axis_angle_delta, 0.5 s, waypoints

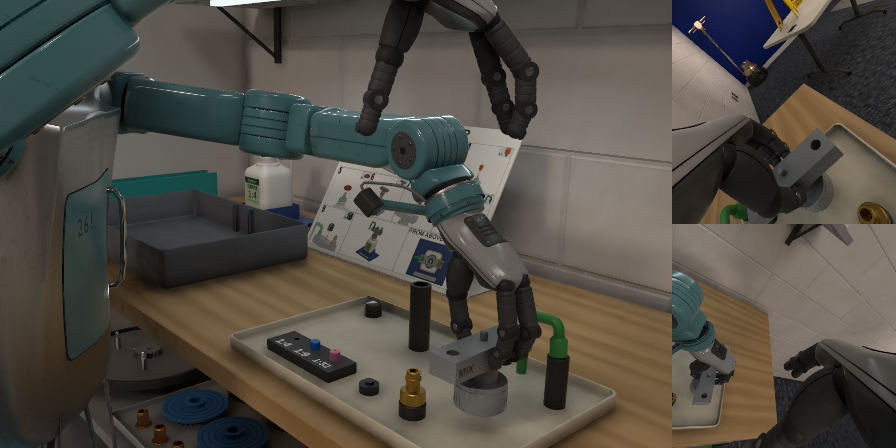R 502 -281 334, 0 0 -100, 100 0 0, 96, tips 15 -12 123, 21 106 124, 4 106 125. L 582 -183 94, 1 1 -100, -55 84 0, 28, tips 15 -25 124, 24 -69 125, 6 -68 125. Base. Camera 366 -823 381, 9 97 -23, 100 -10 1

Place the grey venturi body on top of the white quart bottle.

right position: 0.0 0.0 0.0
left position: -1.4 10.0 7.2; gripper: 1.4; thumb: 0.2 -2.4 -0.7; index: -0.1 1.1 -0.3; middle: 0.0 1.3 -0.5
base: 0.0 0.0 0.0
